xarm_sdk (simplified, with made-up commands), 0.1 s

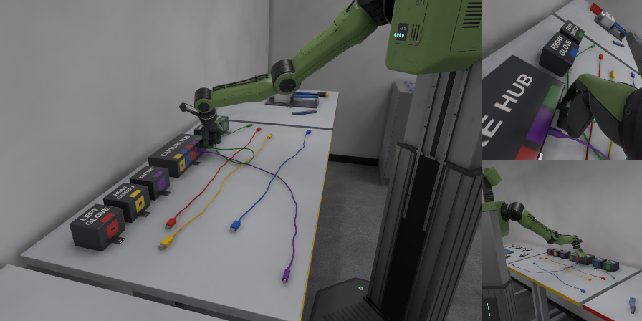R 485 -518 22, 18 11 -98, -67 -71 -21, 0, tips 15 37 105, 19 56 108, 6 45 62, -10 43 56. Base. Camera 823 640 517, -35 -84 -41, -92 38 -1
arm.set_servo_cartesian([485.0, -517.6, 22.0, -168.0, -3.1, -44.1])
arm.set_gripper_position(0)
arm.move_thumb(15.2, 37.3, 104.6)
arm.move_index(18.5, 56.3, 107.7)
arm.move_middle(6.4, 44.8, 62.5)
arm.move_ring(-10.3, 42.8, 55.6)
base.move(0.0, 0.0, 0.0)

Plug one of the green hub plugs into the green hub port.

arm.set_servo_cartesian([493.5, -520.8, 25.8, -167.0, -4.3, -44.3])
arm.move_thumb(21.1, 60.9, 88.8)
arm.move_index(25.8, 30.1, 84.7)
arm.move_middle(6.4, 44.9, 62.5)
arm.move_ring(-10.2, 42.0, 56.0)
